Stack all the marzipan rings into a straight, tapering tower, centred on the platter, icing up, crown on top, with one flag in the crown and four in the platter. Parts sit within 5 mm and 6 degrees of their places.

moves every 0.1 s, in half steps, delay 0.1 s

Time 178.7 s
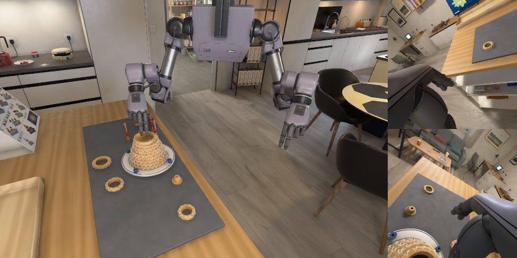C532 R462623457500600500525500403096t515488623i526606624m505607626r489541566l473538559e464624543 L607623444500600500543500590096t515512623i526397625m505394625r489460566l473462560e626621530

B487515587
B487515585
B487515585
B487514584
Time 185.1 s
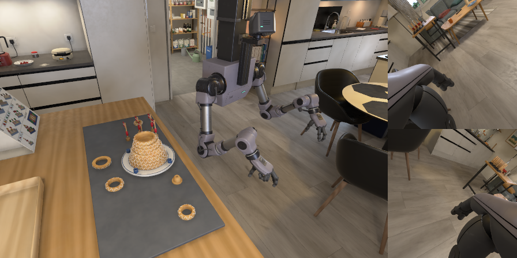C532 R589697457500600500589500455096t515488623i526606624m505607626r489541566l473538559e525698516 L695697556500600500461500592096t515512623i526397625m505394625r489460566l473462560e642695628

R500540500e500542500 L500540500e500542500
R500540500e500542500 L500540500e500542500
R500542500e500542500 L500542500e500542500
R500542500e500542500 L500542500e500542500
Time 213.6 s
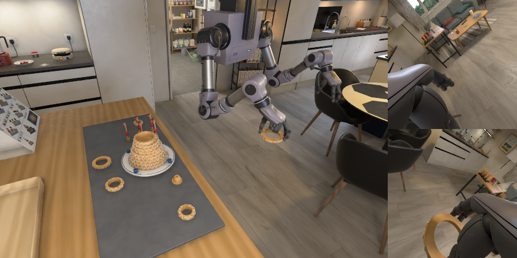C532 R589627456500600500589500455085t515498625i525598626m505598626r488543556l472540550e526629514 L695627556500600500461500592096t515512623i526397625m505394625r489460566l473462560e644627627

R500472500i501494501m499495500e499462506 L500472500e493462502
R500482500e499474506 L500484500e493476502
Ri501495501m499495500 L500494500
hold
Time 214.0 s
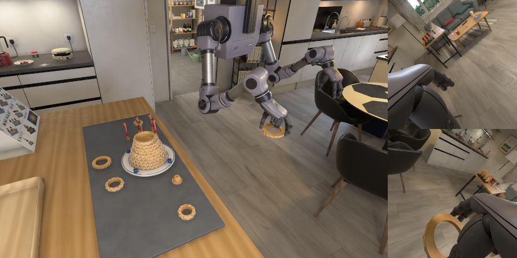C532 R589623456500600500589500455085t515498625i525598626m505598626r488543556l472540550e525624515 L695623556500600500461500592096t515512623i526397625m505394625r489460566l473462560e643621628

hold
Ri501495501m499495501
Ri501495501m499495501
Ri501495501m499495500 B500499499
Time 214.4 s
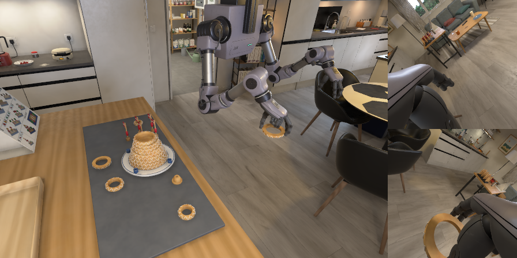C532 R589623456500600500589500455085t515498625i525598626m505599626r488543556l472540550e525624515 L695623556500600500461500592096t515512623i526397625m505394625r489460566l473462560e643622628

Ri501494501m499495500 B498496495
Ri501494501m499495500 B494489487
Ri501495501m499495500 B490481478
Ri501495501m499495500 B486473470
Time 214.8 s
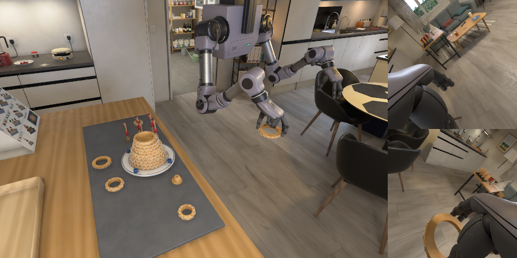C532 R580623454500600500588500452085t515498625i525598626m505598626r488543556l472540550e518624515 L690623550500600500464500593096t515512623i526397625m505394625r489460566l473462560e640621623

Ri501495501m499495500 B482465462
Ri501495501m499495500 B478459454
Ri501495501m499495500 B475454447
Ri501495501m499495500 B472449441
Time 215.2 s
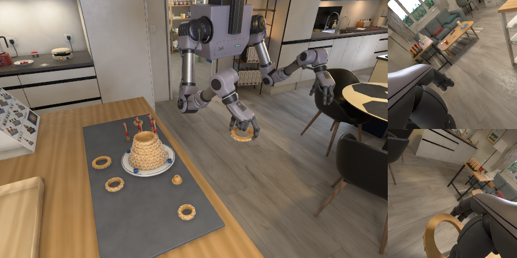C532 R544623448501600500581499441085t515498625i525598626m505598626r488543556l472540550e490624516 L665623529500600500476500597096t515512623i526397625m505394625r489460566l473462560e625621608

Ri501495501m499495500 B469445436
Ri501495501m499495500 B467442433
Ri501495501m499495501 B464438428
Ri501494501m499495501 B463437426
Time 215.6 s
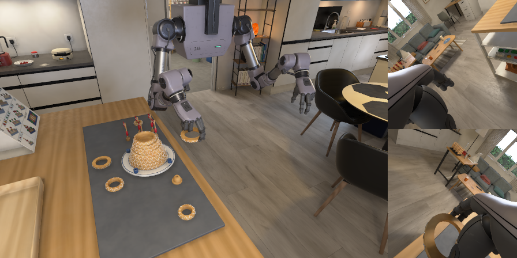C532 R489623448501600500568499426085t515498625i525598626m505599626r488543556l472540550e450624525 L623623504500600500496500600096t515512623i526397625m505394625r489460566l473462560e600621589

Ri501494501m499495500 B463436425
Ri501495501m499495500 B463436425
Ri501495501m499495500 B465439429
Ri501495501m499495500 B466440430
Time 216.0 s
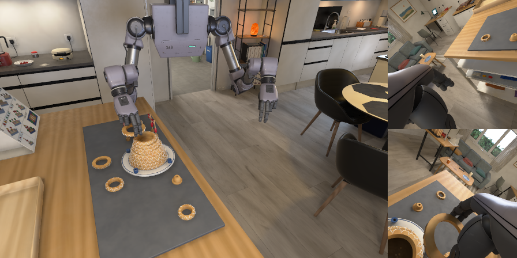C532 R430623461501600499550499413085t515498625i525598626m505598626r488543556l472540550e407624544 L573623486500600500517500599096t515512623i526397625m505394625r489460566l473462560e568622575

R500500502501500502500i501495501m499495500 B468443434
Ri501495501m499495500 B469446437
Ri501495501m499495500 B473452444
Ri501495501m499495500 B476456449
